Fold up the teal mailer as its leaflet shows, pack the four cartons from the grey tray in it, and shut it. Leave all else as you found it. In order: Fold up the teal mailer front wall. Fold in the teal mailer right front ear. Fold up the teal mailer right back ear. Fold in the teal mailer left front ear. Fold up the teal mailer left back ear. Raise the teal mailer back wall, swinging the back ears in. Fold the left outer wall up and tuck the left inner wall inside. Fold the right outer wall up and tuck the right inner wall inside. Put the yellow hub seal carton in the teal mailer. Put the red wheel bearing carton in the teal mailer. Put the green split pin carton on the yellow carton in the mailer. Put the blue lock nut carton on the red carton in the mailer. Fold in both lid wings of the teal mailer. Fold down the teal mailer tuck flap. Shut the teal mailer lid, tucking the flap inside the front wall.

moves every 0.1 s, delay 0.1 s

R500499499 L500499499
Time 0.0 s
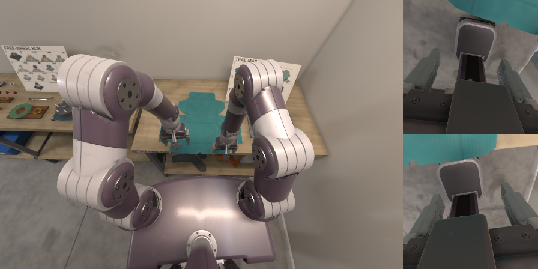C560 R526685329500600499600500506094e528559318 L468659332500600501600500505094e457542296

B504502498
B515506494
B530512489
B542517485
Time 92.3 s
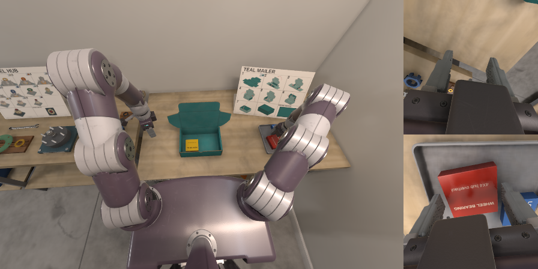C560 R609700354500600500476500597093e587584325 L433664352500600500536500407056e438549312

hold
hold
R499498499501500499487
hold
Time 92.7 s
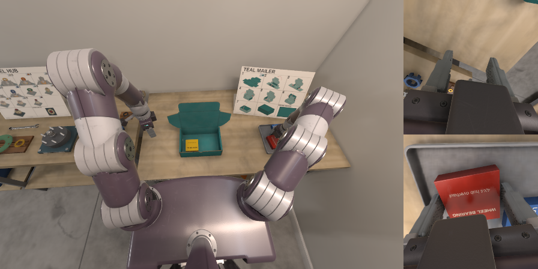C560 R609703354500600500476500597093e588586325 L433664351500600500536500407056e439549312

R499499499500500500500
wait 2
R500499499500500500496
R500499499500500500505
hold
R499499499
R499496499
R497481499
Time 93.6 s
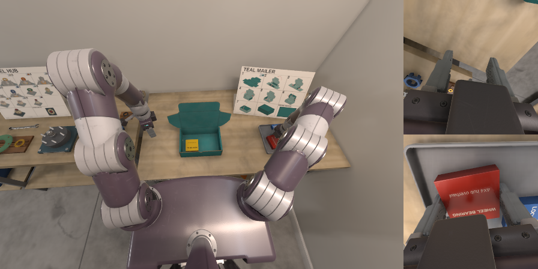C560 R609703354500600501476500597084e587586325 L433664352500600500536500407056e439549312

R492464499
R473463498500502500500
R452474496500503500500
R441482496500504500500
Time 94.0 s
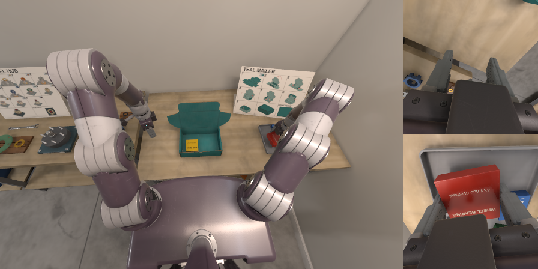C560 R604693354500600501477499597084e582575323 L432664351500600500536500407056e438549312

R439485497500504501500
R439486496500504501500e464480507 Le500501500
R439486495500504501500
R438487496500504501500
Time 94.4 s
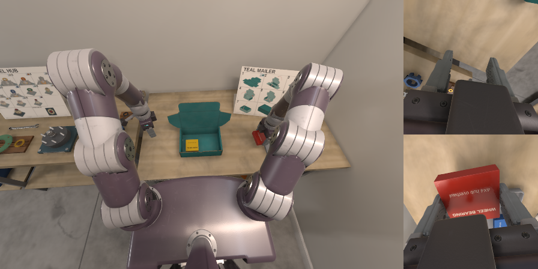C560 R579686352501600501483500599084e567565326 L433664351500600500536500407056e439549312

R438488496500504501500
R440491496500503501500
R440494497500503501500
R441497497
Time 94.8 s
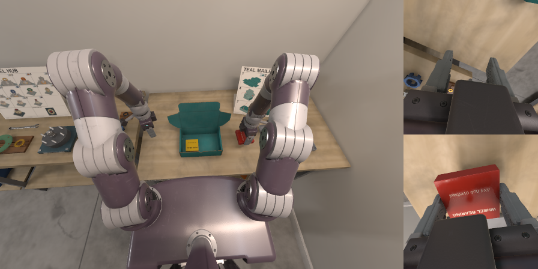C560 R553682351501600501489499599084e549559326 L433664351500600500536500407056e439549312

R442498496500502501500
R442499496500502501500
R441499497500502501500
R442499497500502501500
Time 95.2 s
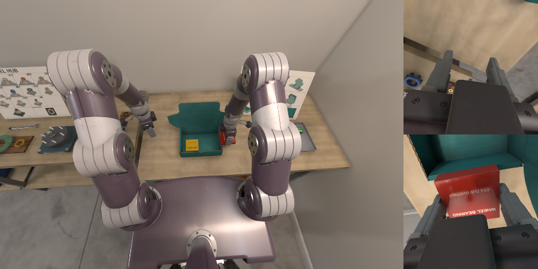C560 R529682350501600500492500600084e532559325 L433664351500600500536500407056e439549312

R446499497500502502500
R466499498
R488498499500501501500
hold
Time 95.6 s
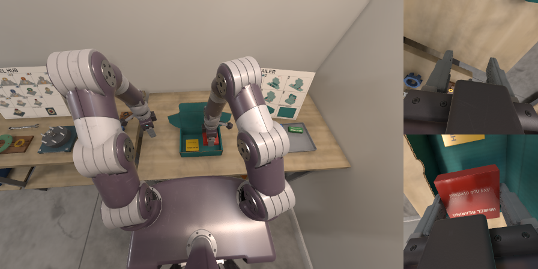C560 R508682349501600500494500600084e519561323 L433664351500600500536500407056e440549312

R501498499
R500502499
R500518499
R501535500
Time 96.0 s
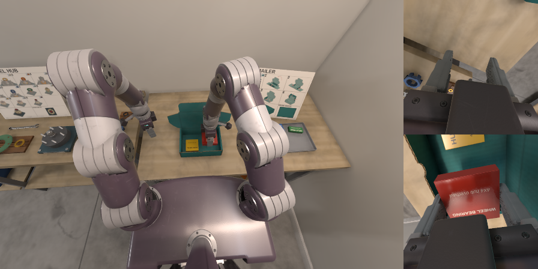C560 R507683349500600500495500600084e518561323 L433664351500600500536500407056e439549312

R501540500
R501537499
R501526499
R501516498501500500510
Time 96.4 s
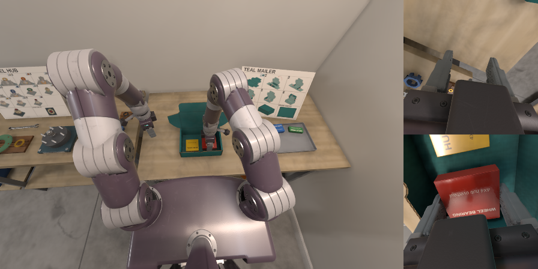C560 R508699349500600500495500600084e515575330 L433664351500600500536500407056e439549312

R501507498
hold
hold
hold
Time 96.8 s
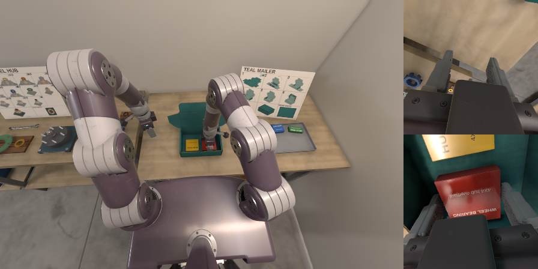C560 R508704349500600500495500600094e514579332 L433664352500600500536500407056e439549312

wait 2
R501476500
R502455500
R507452499499502501500
R515460500500506501500
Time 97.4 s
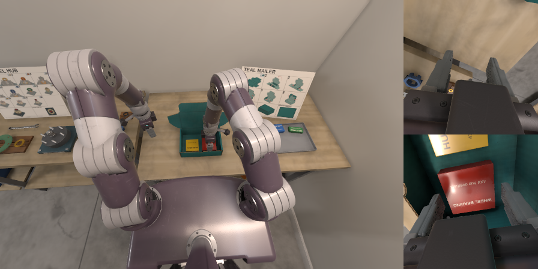C560 R508694350500600501495499600094e516570328 L433664351500600500536500407056e439549312

R536476502501517502500
R557490504502527503500
R567498504503531503500
R569499503504532503500
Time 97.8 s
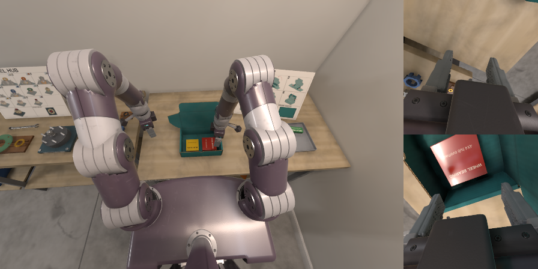C560 R522683351497600503519498598094e529560326 L433664352500600500536500407056e439549312

R569499503504532503500
R569500503503531502500
R568501505503529502500
R566502508503526502500e544507500 Le500501500
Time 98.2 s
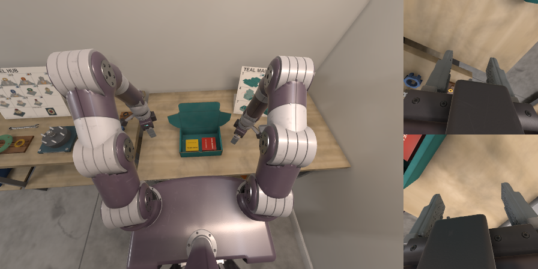C560 R551683353495599510561495579094e550560324 L433664352500600500536500407056e439549312

R564504511502522501500
R562505514502519501500
R562505515503519501500
R561504515502519501500
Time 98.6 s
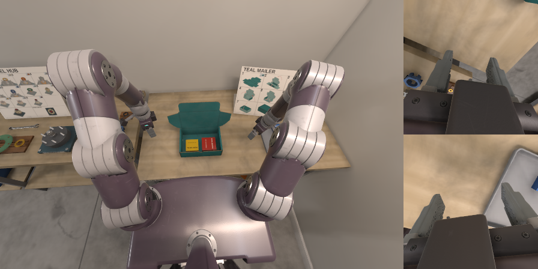C560 R578684359495599515584496554094e569564323 L433664352500600500536500407056e439549312

R561504515502518501500
R561504515502517500500
R561504516503518500500
R561504516503518501500
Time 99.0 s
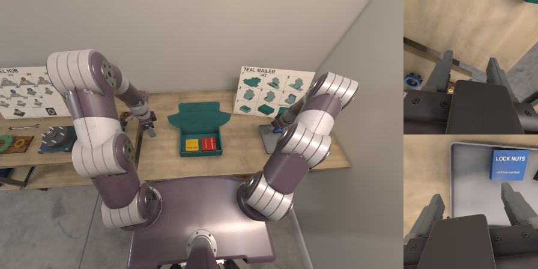C560 R605686366497598519596497529094e583573323 L433664352500600500536500407056e439549312

R561504515503518501500
R561504515502518501500
R561504516502518501500
R557503515503517501500
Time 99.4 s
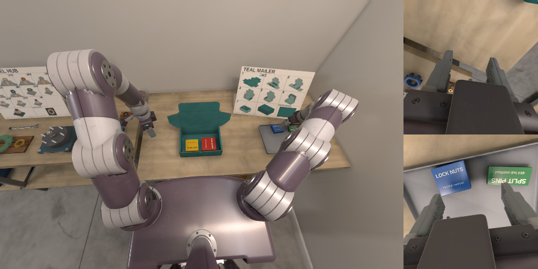C560 R631689373500598522600499503094e594588321 L433664352500600500536500407056e438549312

R535502508502511500500
R511500502
hold
R499498499
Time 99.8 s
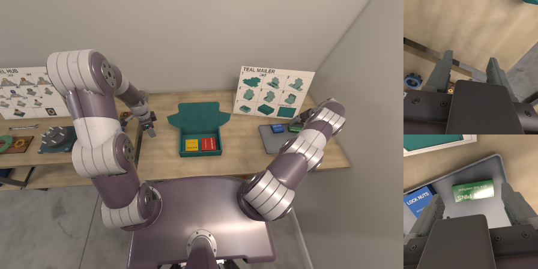C560 R646690377502597523599501487094e599604320 L432664351500600500536500407056e438549312

hold
R500502498
R501513498501500500500
R501525497
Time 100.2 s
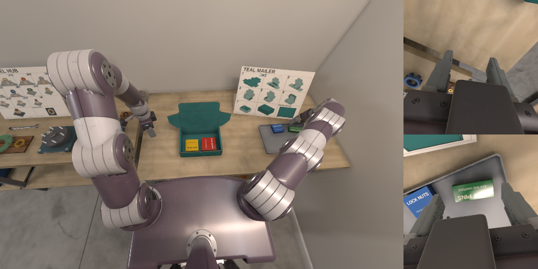C560 R647690377503597523599500487094e600604320 L433664351500600500536500407056e438549312

R501527497
R500521498
R499514499
R498510499
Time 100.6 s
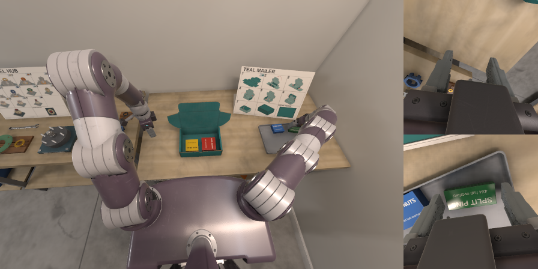C560 R647701376503597524599501487094e600615320 L433664351500600500536500407056e438549312

R498505499
hold
hold
R499498499501500499487
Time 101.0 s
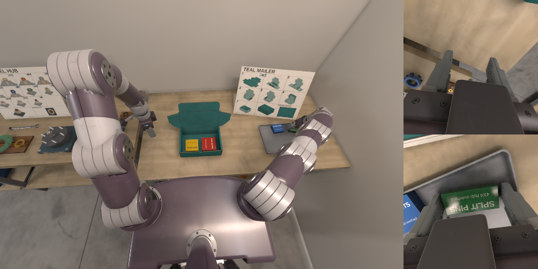C560 R647704376503597524599500487094e600619320 L433664351500600500536500407056e438549312

hold
R499498499500501500500
hold
R499499499500500500500
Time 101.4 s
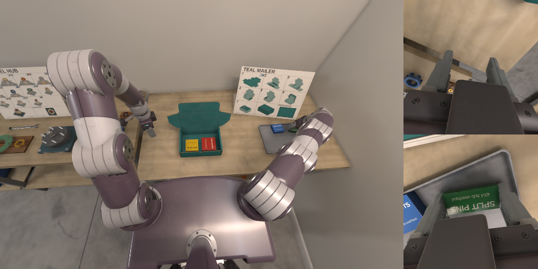C560 R647704376503597525599500486083e600618320 L433664352500600500536500407056e438549312

hold
hold
hold
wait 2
R498498498
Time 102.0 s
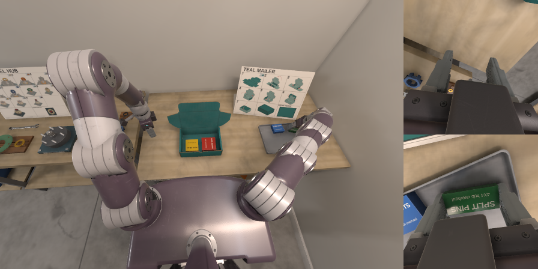C560 R647704377503597525599500486083e600619320 L433664352500600500536500407056e438549312

hold
hold
hold
R496478498500499500500
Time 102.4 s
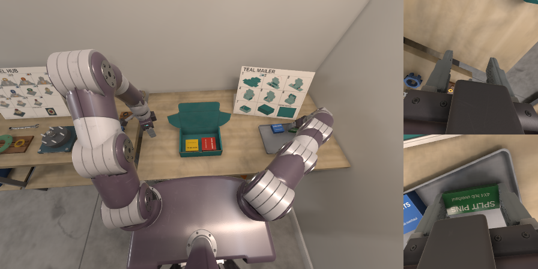C560 R647704376503597524599500486083e600618320 L433664351500600500536500407056e438549312

R489461497500496500500
R468465491500488500500
R446479485500480500500
R436487481499477500500
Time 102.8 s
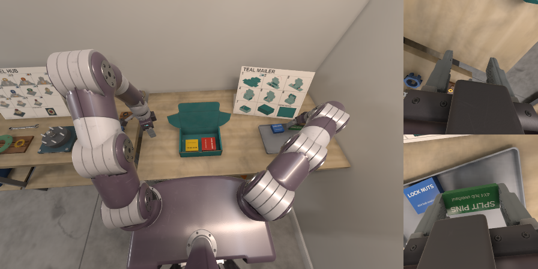C560 R638693374500597525600500499083e598599320 L432664351500600500536500407056e438549312

R434490481499476500500
R434491482499475500500
R434490481499475501500
R434490481499476501500
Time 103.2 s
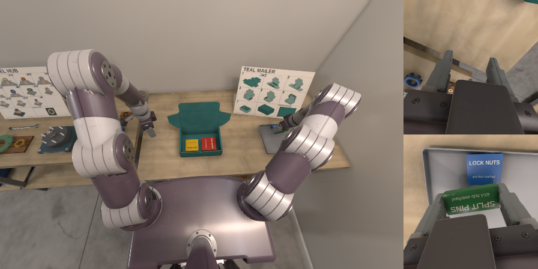C560 R610689367493597523594499534083e589579321 L433664352500600500536500407056e439549312

R434491481500475501500e473475503 Le500500500
R434491481500475501500
R434491481499475501500
R434491482499476501500
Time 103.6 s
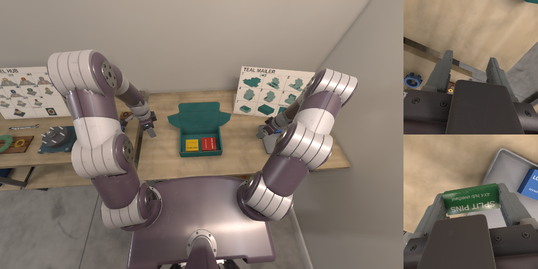C560 R582685359485597519576499565083e577568321 L433664352500600500536500407056e439549312

R434492483500477501500
R435494486500479501500
R435496489500481501500
R436498493500484501500
